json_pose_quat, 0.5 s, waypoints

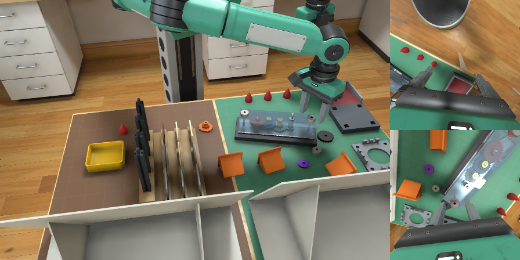R 672 64 86, 0 0 -100, -98 -21 0, 48. L 451 218 153, 0 0 -100, 0 100 0, 110. Camera 1158 -494 673, -67 29 -68, 43 90 -5
{"right": {"position": [0.672, 0.064, 0.086], "rotation": [0.000, 0.777, -0.629, 0.002], "gripper": 0.048}, "left": {"position": [0.451, 0.218, 0.153], "rotation": [0.002, 0.000, -1.000, 0.001], "gripper": 0.110}}

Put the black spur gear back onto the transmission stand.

{"right": {"position": [0.683, 0.079, 0.104], "rotation": [0.001, 0.968, -0.250, 0.001], "gripper": 0.054}, "left": {"rotation": [0.001, 0.001, -1.000, 0.000]}}
